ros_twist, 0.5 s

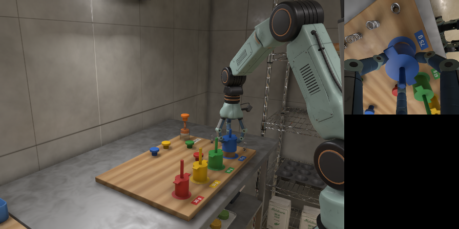R 394 -222 97, -1 0 -100, -59 81 1, 53, tips 0 -33 146, 30 17 146, -30 18 146. Base. Camera -92 721 477, 62 -74 -26, -76 -64 0

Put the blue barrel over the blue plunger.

twist: {linear: {x: -0.001, y: 0.001, z: -0.039}, angular: {x: 0.00, y: 0.00, z: 0.00}}
gripper: {position: 0.038}
thumb: {thumb_x: 0.000, thumb_y: 0.000, thumb_z: 0.000}
index: {index_x: 0.000, index_y: 0.000, index_z: 0.000}
middle: {middle_x: 0.000, middle_y: 0.000, middle_z: 0.000}
cmd_vel: {linear: {x: 0.000, y: 0.000}, angular: {z: 0.000}}
